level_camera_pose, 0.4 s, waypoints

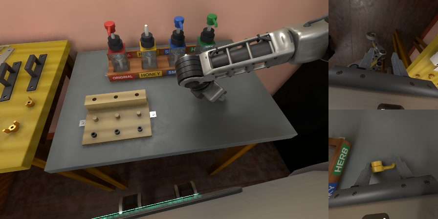R 178 396 343, 57 74 36, 53 0 -85, 59. L -525 269 -126, 17 98 3, -20 0 98, 45. Base. Head -11 56. Camera 1212, 0 83 56, 100 0 0
R544599336557574536553500415059 L369567218517598503480500598045 B500500500 E500500

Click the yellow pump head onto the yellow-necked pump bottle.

R544597335551580531552500415056 L369567219
